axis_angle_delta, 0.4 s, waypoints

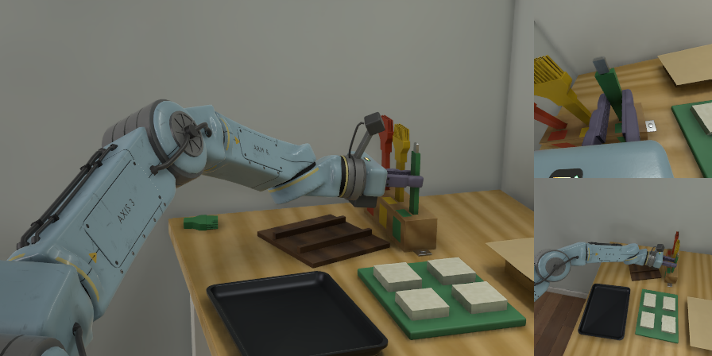R 861 -152 108, 56 -82 -13, -82 -57 0, 18. Camera -421 -431 528, 88 36 -31, 37 -93 -1

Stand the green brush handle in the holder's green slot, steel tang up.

position: 0.0 0.0 -2.7; rotation: 0.61 0.52 0.60 0.9; gripper: 0.0
